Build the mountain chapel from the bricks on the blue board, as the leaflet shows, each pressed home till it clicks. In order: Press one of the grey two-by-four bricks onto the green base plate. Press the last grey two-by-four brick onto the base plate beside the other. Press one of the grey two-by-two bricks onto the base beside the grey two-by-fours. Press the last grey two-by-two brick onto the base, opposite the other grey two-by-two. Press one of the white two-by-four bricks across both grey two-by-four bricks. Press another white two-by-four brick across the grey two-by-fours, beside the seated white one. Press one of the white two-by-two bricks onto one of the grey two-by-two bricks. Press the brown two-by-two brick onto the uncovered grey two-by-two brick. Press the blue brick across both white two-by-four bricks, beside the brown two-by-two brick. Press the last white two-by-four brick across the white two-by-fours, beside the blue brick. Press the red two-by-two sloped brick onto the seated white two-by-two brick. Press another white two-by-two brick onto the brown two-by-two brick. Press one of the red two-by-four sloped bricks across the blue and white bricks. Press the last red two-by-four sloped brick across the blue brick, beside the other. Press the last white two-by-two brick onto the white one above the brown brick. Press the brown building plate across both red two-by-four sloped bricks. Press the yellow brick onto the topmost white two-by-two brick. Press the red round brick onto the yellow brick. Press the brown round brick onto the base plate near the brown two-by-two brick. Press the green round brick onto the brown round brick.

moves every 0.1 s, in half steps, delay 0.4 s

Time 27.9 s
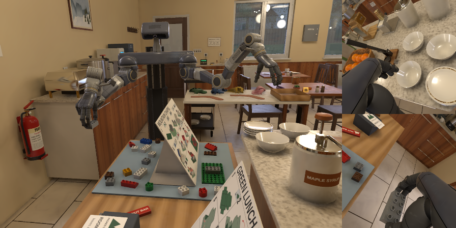C517 R406586497500600499487499401058t515510625i524583626m507583625r490543556l478542551e378578581 L617551543500600500446500584096t515512623i521394624m504394625r487393622l472396602e569558606

B487433544
B487435543
Rt504535492i497482497 B487438541
B488440539
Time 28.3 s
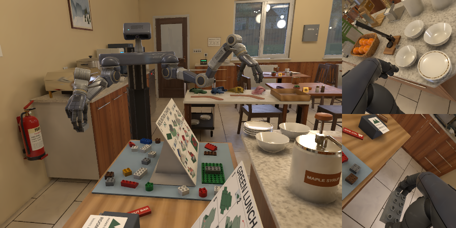C517 R399586488500600499501499400058t515510625i524583626m507583625r490543556l478542551e360578567 L601551564500600500435500576096t515512623i521394624m504394625r487393622l472396602e546558619

B489443537
B489446536
B489448534
B490451532
